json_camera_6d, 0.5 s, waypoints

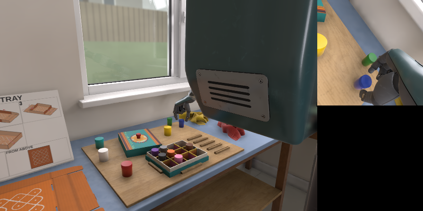R 125 71 1118, 0 96 27, -87 -13 47, 26, tips 14 19 125, 15 75 126, 6 44 74, -10 40 66, -21 39 60. Base. Camera 422, -1 -97 -26
{"arm": {"position": [0.125, 0.071, 1.118], "rotation": [-0.492, 0.230, -0.840, -0.871, -0.132, 0.474], "gripper": 0.026, "thumb": [0.014, 0.019, 0.125], "index": [0.015, 0.075, 0.126], "middle": [0.006, 0.044, 0.074], "ring": [-0.010, 0.040, 0.066], "little": [-0.021, 0.039, 0.060]}, "base": [0.000, 0.000, 0.000]}

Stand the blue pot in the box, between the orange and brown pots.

{"arm": {"position": [0.125, 0.075, 1.119], "rotation": [-0.492, 0.231, -0.839, -0.870, -0.132, 0.474], "gripper": 0.026, "thumb": [0.015, 0.019, 0.125], "index": [0.015, 0.074, 0.126], "middle": [0.006, 0.044, 0.073], "ring": [-0.010, 0.040, 0.066], "little": [-0.021, 0.039, 0.059]}, "base": [0.000, 0.000, 0.000]}
